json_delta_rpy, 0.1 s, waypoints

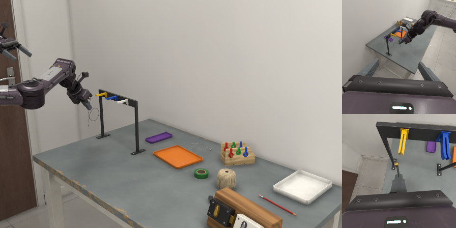R 710 -58 205, 56 19 -81, 33 -94 0, 0. L 507 234 436, 50 -67 -55, -81 -59 -2, 110. Base. Camera -76 -1718 777, 58 75 -32, 79 -62 0

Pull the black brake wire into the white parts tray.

{"right": {"position": {"x": 0.4, "y": 0.3, "z": -0.4}, "rotation": {"roll": 0.1, "pitch": -0.1, "yaw": 0.8}}, "left": {"position": {"x": 0.1, "y": -0.3, "z": 0.0}, "rotation": {"roll": 0.1, "pitch": -0.1, "yaw": 0.0}}, "base": {"forward": -3.1, "left": -34.8, "turn_left": 1.6}}
